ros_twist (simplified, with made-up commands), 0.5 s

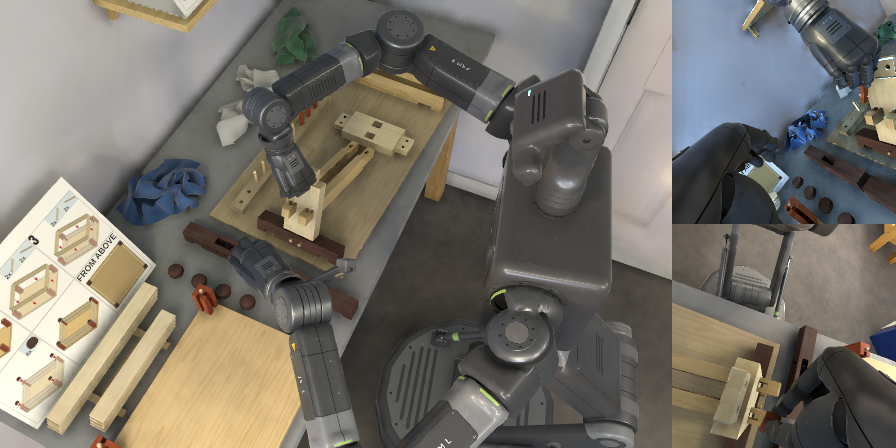R 493 -99 217, 32 -19 -93, -80 48 -37, 0, tips 15 35 125, 17 51 125, 6 45 62, -10 43 56, -22 42 51. L 470 135 261, 26 -22 -94, -72 60 -34, 92, tips 15 7 124, 21 -100 125, 5 -100 125, -12 -101 122, -27 -99 105. Base. Camera 183 617 1223, 16 -53 -83, -97 -25 -3

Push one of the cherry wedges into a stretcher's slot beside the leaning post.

right_twist: {linear: {x: -0.004, y: -0.006, z: -0.032}, angular: {x: -0.01, y: 0.01, z: 0.04}}
right_gripper: {position: 0.000}
right_thumb: {thumb_x: 0.000, thumb_y: 0.000, thumb_z: 0.000}
right_index: {index_x: 0.000, index_y: 0.000, index_z: 0.000}
right_middle: {middle_x: 0.000, middle_y: 0.000, middle_z: 0.000}
right_ring: {ring_x: 0.000, ring_y: 0.000, ring_z: 0.000}
right_little: {little_x: 0.000, little_y: 0.000, little_z: 0.000}
left_twist: {linear: {x: 0.001, y: 0.000, z: 0.000}, angular: {x: 0.00, y: 0.00, z: 0.00}}
left_gripper: {position: 0.092}
left_thumb: {thumb_x: 0.000, thumb_y: 0.000, thumb_z: 0.000}
left_index: {index_x: 0.000, index_y: 0.000, index_z: 0.000}
left_middle: {middle_x: 0.000, middle_y: 0.000, middle_z: 0.000}
left_ring: {ring_x: 0.000, ring_y: 0.000, ring_z: 0.000}
left_little: {little_x: 0.000, little_y: 0.000, little_z: 0.000}
cmd_vel: {linear: {x: 0.000, y: 0.000}, angular: {z: 0.000}}
